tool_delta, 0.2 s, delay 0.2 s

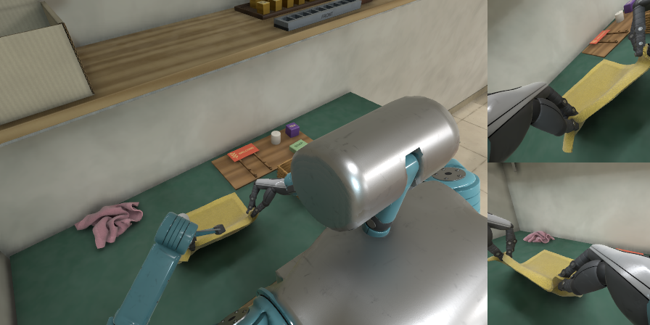R -13 689 561, -52 76 -39, -64 -4 77, 0, tips 16 39 126, 27 49 125, 3 47 124. L -182 688 457, 7 100 2, 44 -1 -90, 0, tips 13 -36 125, 25 -48 125, 4 -50 126. Base. Camera 794, -4 66 75, 100 6 0

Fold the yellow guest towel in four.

R495537496504495517501t501525490i492487494m502495498 L496452498492498497500t504476491i494512494m500508496 B500500500
